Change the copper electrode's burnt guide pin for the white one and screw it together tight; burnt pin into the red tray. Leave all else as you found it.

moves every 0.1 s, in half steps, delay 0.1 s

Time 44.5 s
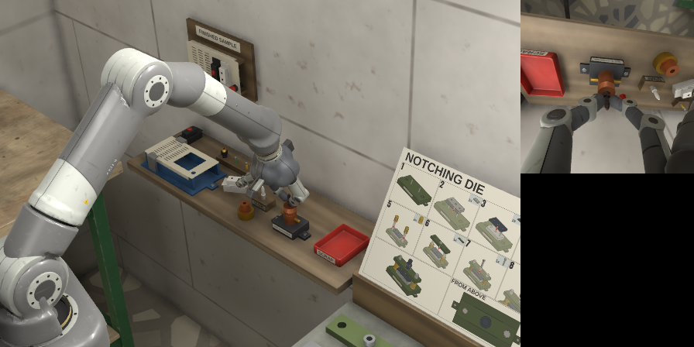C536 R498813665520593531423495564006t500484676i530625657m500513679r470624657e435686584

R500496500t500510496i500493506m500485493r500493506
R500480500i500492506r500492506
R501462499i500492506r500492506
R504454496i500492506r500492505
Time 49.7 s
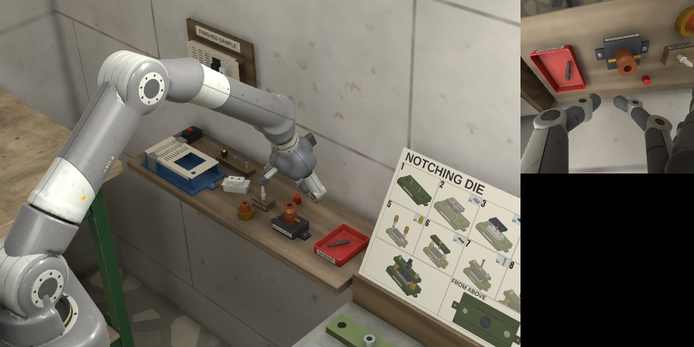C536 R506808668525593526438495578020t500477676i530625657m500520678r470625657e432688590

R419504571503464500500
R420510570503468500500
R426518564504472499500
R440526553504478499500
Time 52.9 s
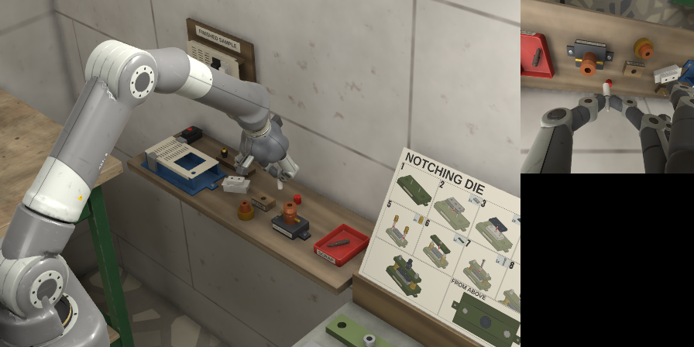C536 R495801669520592533422495562003t500486675i530598675m500512678r470598675e431680582

R513526479
R504520493
R501510499
hold
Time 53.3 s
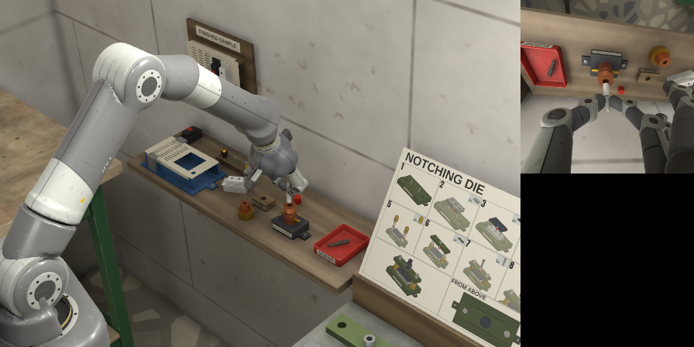C536 R497805665521592533423494564003t500486675i530594676m500512678r470595676e433681582

hold
R500500500
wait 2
R500500500
hold
R501504499501500501500
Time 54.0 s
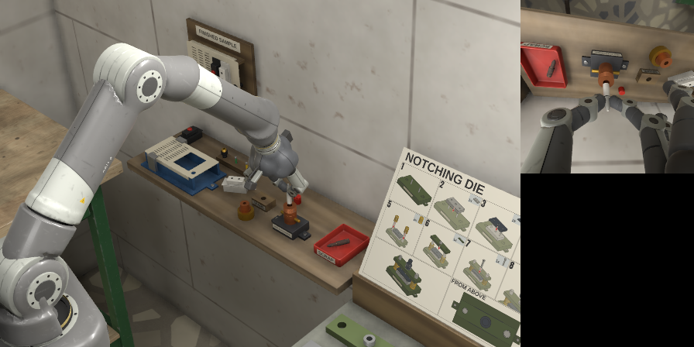C536 R498806665521592533423495564003t500486675i530594676m500512678r470595677e433682582

R503508497504500504500
R503508497
R500506500
R497504500
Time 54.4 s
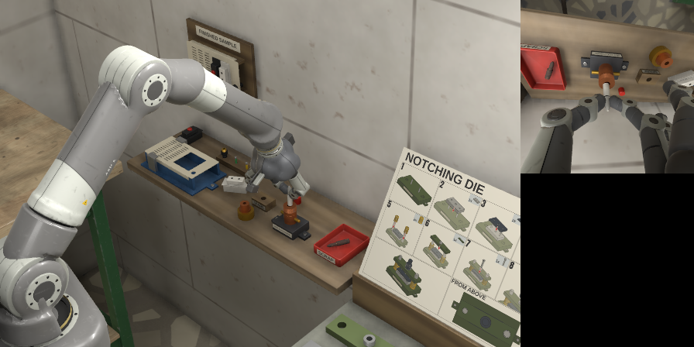C536 R498807665519592534423492564003t500486675i530594676m500512678r470595677e436683581

R499504499
R501504499
R501504499
R500504500
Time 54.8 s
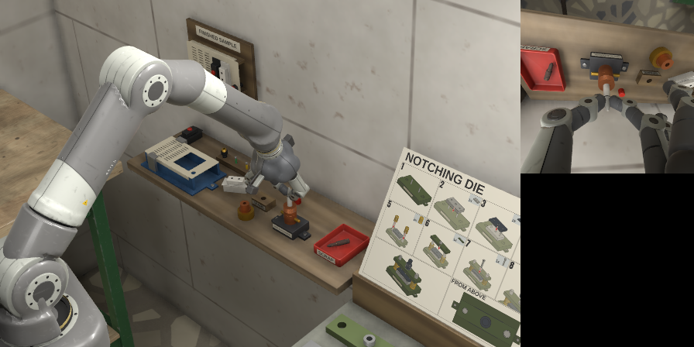C536 R498808665519592534423492564003t500486675i530594676m500512678r470595677e436683581

hold
hold
hold
R500508500
R500516500
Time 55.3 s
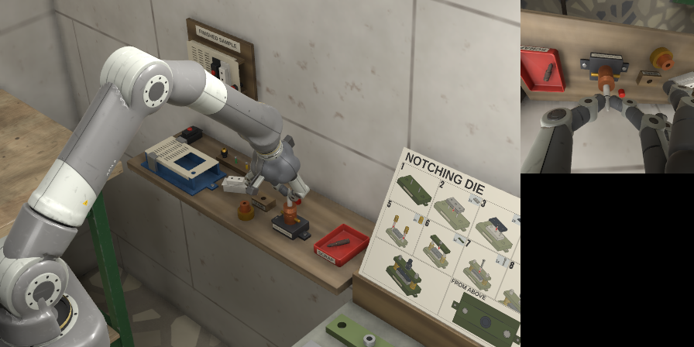C536 R498809665519592535423492564003t500486675i530594676m500512678r470595677e436684581

R500518500
R500516500t500506498m500489496
R499512499t500502499m500496498
Rt500499500m500501500
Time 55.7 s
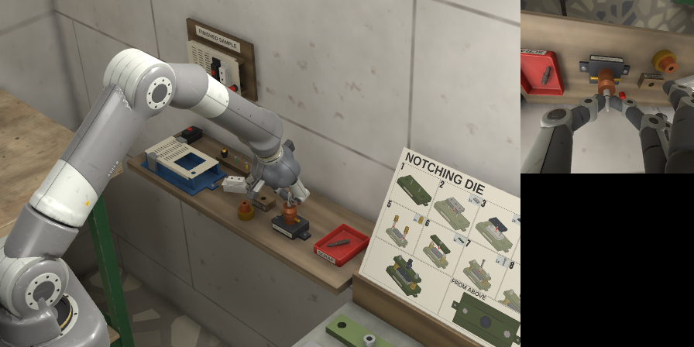C536 R498813665519592534423492564003t500486676i530594676m500512678r470595677e437685582

R500502500t500498500m500502500
Rt500497500m500503500
Rt500496500m500504500
Rt500493500i500514493m500506500r500515492
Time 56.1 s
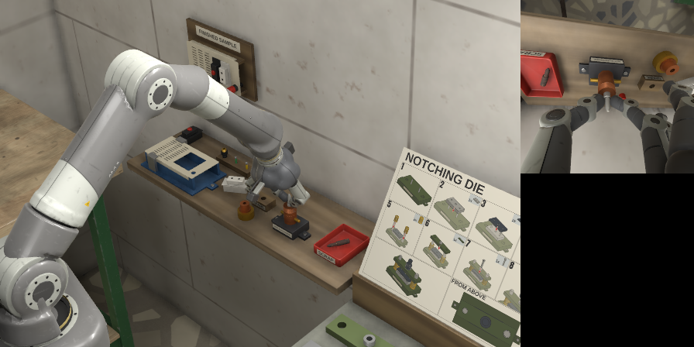C536 R498813665519592534423492564008t500484676i530594676m500514678r470595677e438685582

Rt500495500i500517491r500519489
Ri500521488r500519489
R500496500i500514491r500516489
R500476500t500499500i500512491r500511491
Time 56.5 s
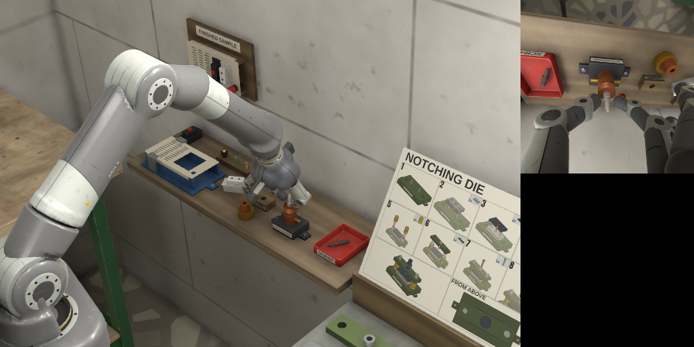C536 R498813665519592534423492564019t500478676i530611667m500520678r470612667e438685582

R497456500t500496500i500508493m500504500r500507494
R489452503t500492500i500506495m500508500r500504496
R477460511500498500500t500492500
R450476529497492500500
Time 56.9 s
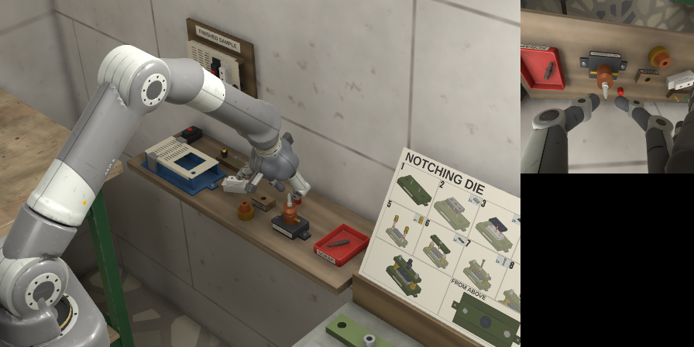C536 R496805665519592535423492564029t500473676i530624657m500525678r470623658e433680580

R425490543496488499500r500501499
R410512549494486497500t500499500
R412530547494484497500
R427552540494486497500
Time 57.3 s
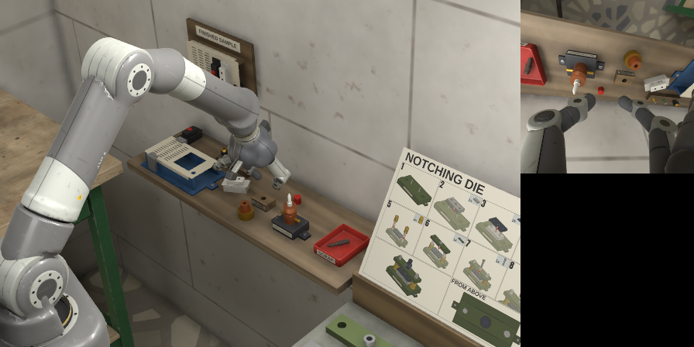C536 R480805675517593534418495556036t500469676i530625657m500528678r470624657e425680587

R449564528497488497500e483530545
R470562515499492499500
R486550506500496500500
R497528500500498500500
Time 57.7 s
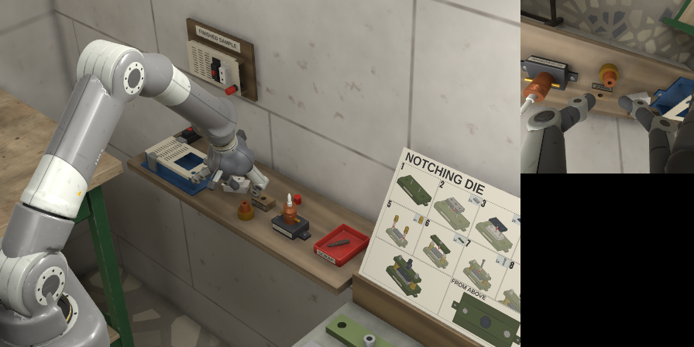C536 R470818680516593532413498550036t500469676i530625657m500528678r470624657e424687594

R501508499
R500500500
hold
hold
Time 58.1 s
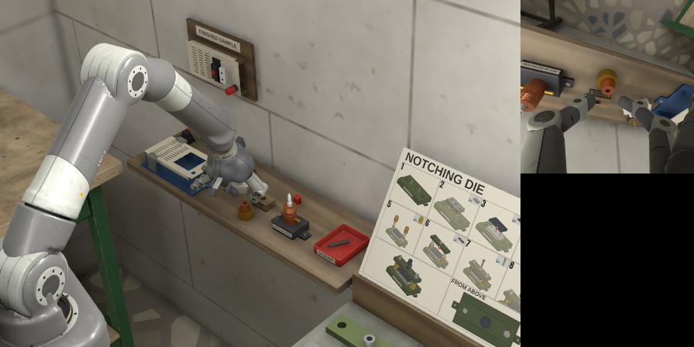C536 R470820680516593532413498549036t500469676i530625657m500528678r470624657e424687595

R500514500
R499530501t500504500m500495500
R500536503t500510500
R500530500t500505500m500495500
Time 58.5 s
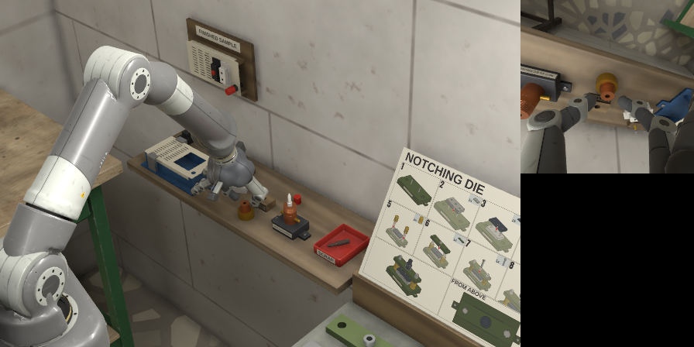C536 R470825680516593532413498549029t500473676i530625657m500525678r470624657e425690597

R499518499t500505500m500495500
Rt500501500m500498500
R500500500t500505499i500498502m500494498r500498502
Rt500509497i500493506m500488495r500495505
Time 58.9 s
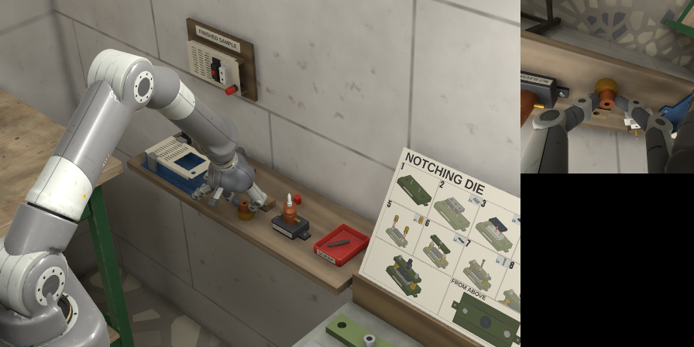C536 R469827680516593532413498550021t500477676i530624657m500521678r470624657e426692598

Rt500512496m500483493r500493506
Ri500492506r500492506
R500496500i500492506m500484494r500492506
R501476499i500492506r500492506
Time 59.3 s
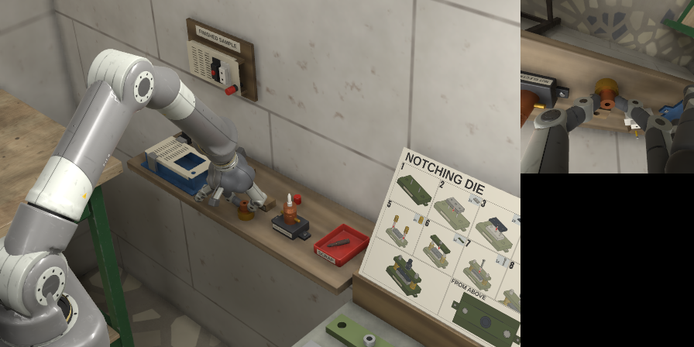C536 R469828680516593532413498550018t500479675i530616664m500520677r470616664e426692598

R503454497i500492505r500492505
R510428493i500492505r500492505
R520412489i500492505r500492505
R538410479i500492505r500492505
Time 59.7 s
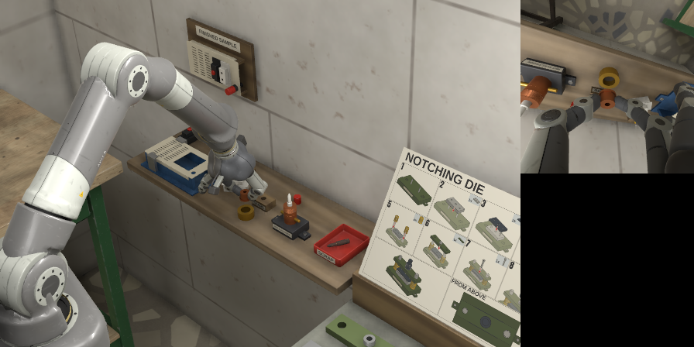C536 R472813679516593533413498549018t500479675i530605671m500520677r470605671e424684591

R557422469r500493504
R572442463
R581460457
R581482457r500498501e534502472
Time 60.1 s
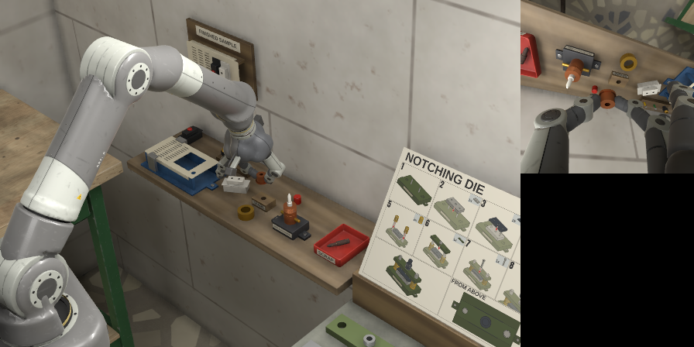C536 R486800671516593532413498550018t500479675i530600675m500520677r470599675e430679581

R572500463
R550518474
R526526486
R509518494
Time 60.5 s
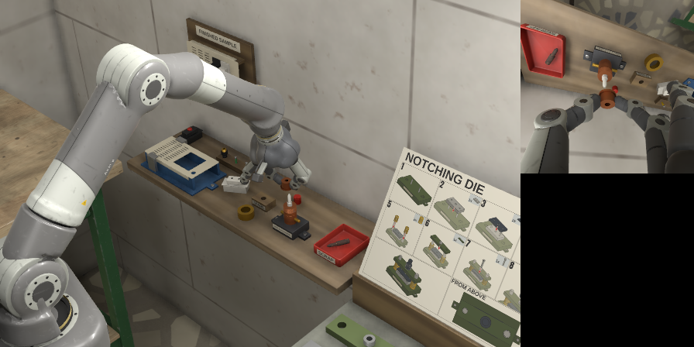C536 R498802665515593532413497549018t500479675i530599675m500520677r470598675e436682579

hold
R499500499
hold
hold
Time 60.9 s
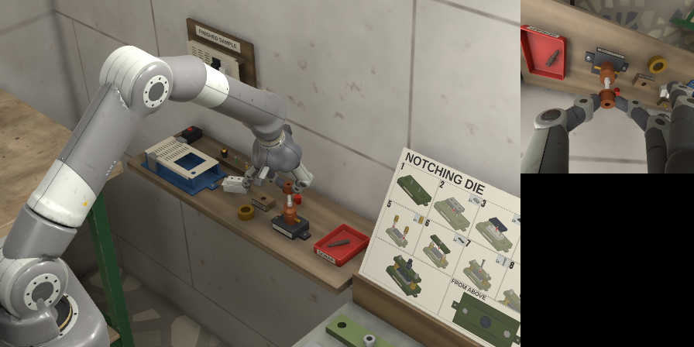C536 R498803665516593532413498549018t500479675i530599675m500520677r470598675e436682579

hold
R500510500
R500522500
R501526501
R500524500
